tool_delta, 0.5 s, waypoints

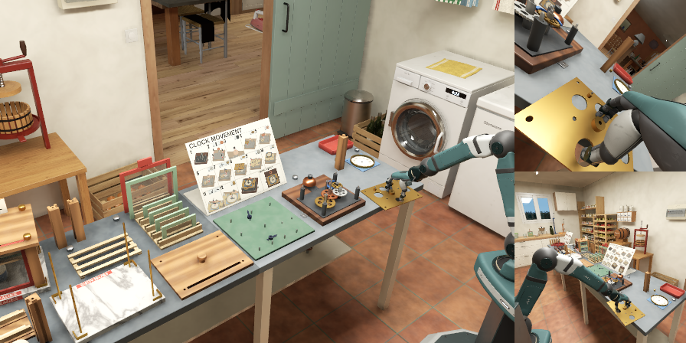R 636 1168 1726, -3 100 5, -48 -6 88, 58, tips 15 11 125, 24 84 126, 6 84 125. Base. Camera 1186, 2 53 85, 100 -3 0

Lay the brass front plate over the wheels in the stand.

R500491500501500500497t500498500i499497500m500496500 B500500500
